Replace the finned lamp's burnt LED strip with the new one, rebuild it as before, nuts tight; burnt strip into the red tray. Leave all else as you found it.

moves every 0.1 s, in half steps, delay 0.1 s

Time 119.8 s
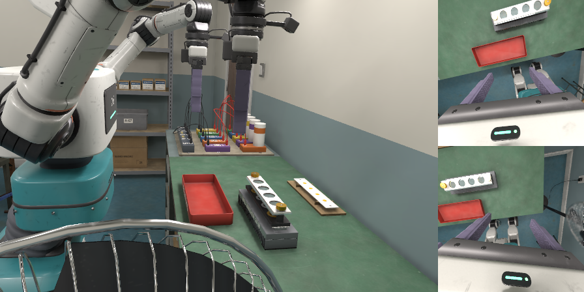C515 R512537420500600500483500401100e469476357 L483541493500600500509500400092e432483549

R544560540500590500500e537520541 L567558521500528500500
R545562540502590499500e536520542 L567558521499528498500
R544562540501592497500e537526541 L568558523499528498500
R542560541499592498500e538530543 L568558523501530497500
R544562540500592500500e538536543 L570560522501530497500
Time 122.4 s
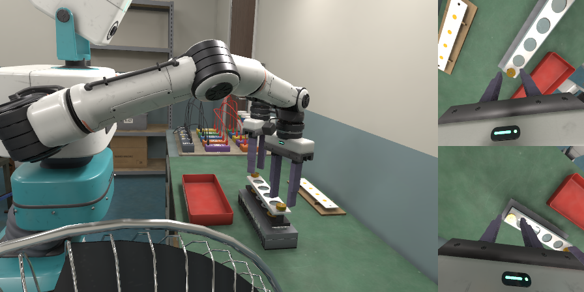C515 R544593450500600500444500583050e495508395 L532593509500600500440500420050e464515539

R500510500
L500502500
hold
R500500500500500500468 L500500500500500500468
hold
hold
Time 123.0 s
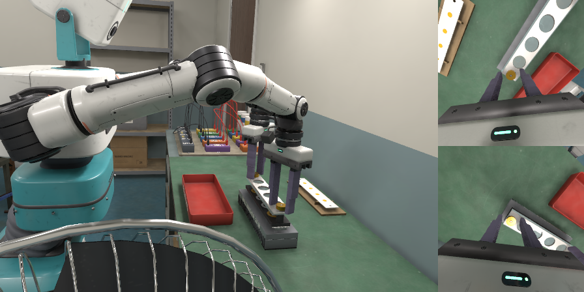C515 R543596449500600500444500583050e495510395 L532596510500600500440500420050e464517539

hold
hold
hold
hold
hold
R502500499500458500500 L500500500500458500500
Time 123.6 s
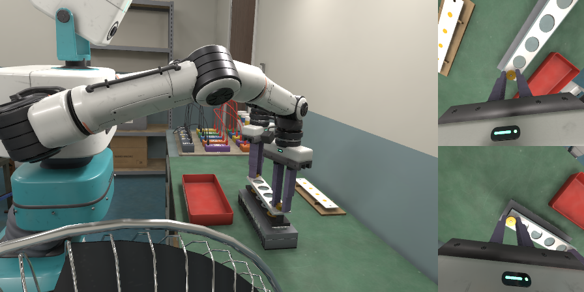C515 R543596449500600500444500583027e495510395 L532596510500600500440500420026e464517539

R502500499500416500500 L500500500500414500500
R500500500500400500500 L499500498500400500500e503486492
R500500500500400500500 L499500498500400500500
R500500500500400500500 L499500498498398501500
R500500500500398500500 L499500498498398501500e501488493
